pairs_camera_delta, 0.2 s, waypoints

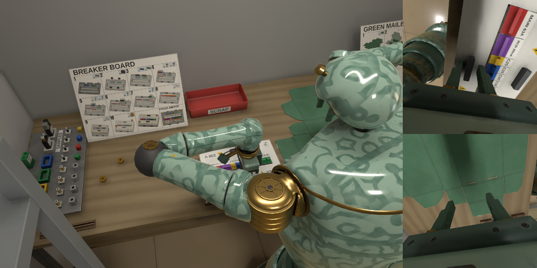R 448 -83 1137, 5 67 74, 17 73 -67, 64. L 147 135 1054, 4 67 74, -19 -73 66, 30. Base. Camera 1761, -5 -67 -74

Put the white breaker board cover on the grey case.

R: position x=+0 y=+0 z=+0 rotation rx=+0.0 ry=+0.0 rz=+0.0 | L: position x=-1 y=-13 z=-16 rotation rx=+0.0 ry=+0.0 rz=+0.0 | base forward=+0 left=+0 turn_left=+0.0
